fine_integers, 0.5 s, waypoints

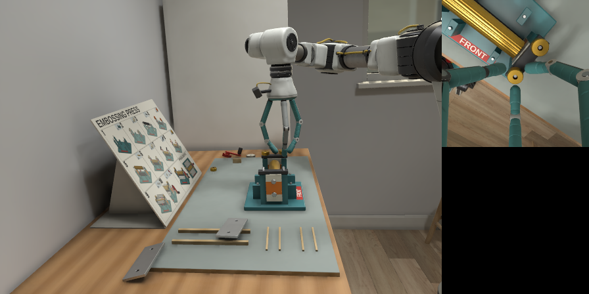R 377 -302 119, 0 0 -100, -3 -100 0, 29, tips 0 -21 200, 18 10 199, -18 10 200. Base. Camera 556 721 379, -1 -97 -23, -100 2 -6
37684,-30182,11926,-31407,438,-4,2932,0,-2091,19950,1846,1038,19915,-1833,1043,19964,0,0,0

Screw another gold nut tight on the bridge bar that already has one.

37649,-30210,11933,-24547,-19564,1,2946,0,-2070,19953,1782,1040,19907,-1786,1036,19921,-2,1,-1
